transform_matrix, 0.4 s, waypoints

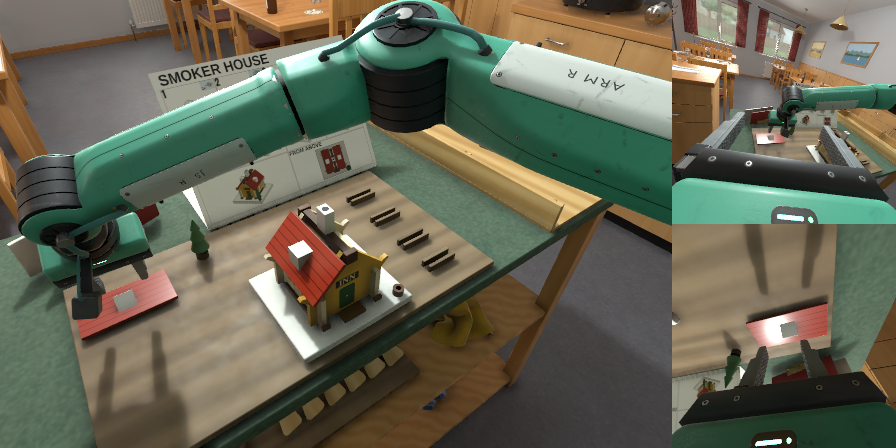R 755 30 89, 36 -15 -92, 33 94 -2, 48. L 513 219 318, 82 -57 -7, -57 -82 8, 110. Base. Camera 254 121 525, 51 -57 -64, -75 -67 -1
right matrix: -0.873 0.330 0.359 0.755 0.297 0.944 -0.145 0.030 -0.387 -0.020 -0.922 0.089; gripper: 0.048
left matrix: 0.104 -0.568 0.817 0.513 0.025 -0.819 -0.573 0.219 0.994 0.080 -0.071 0.318; gripper: 0.110
base: 0.000 0.000 0.000

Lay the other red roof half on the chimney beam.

right matrix: -0.899 0.243 0.364 0.774 0.221 0.970 -0.101 0.034 -0.378 -0.010 -0.926 0.041
left matrix: 0.103 -0.568 0.816 0.513 0.024 -0.819 -0.573 0.219 0.994 0.078 -0.071 0.318
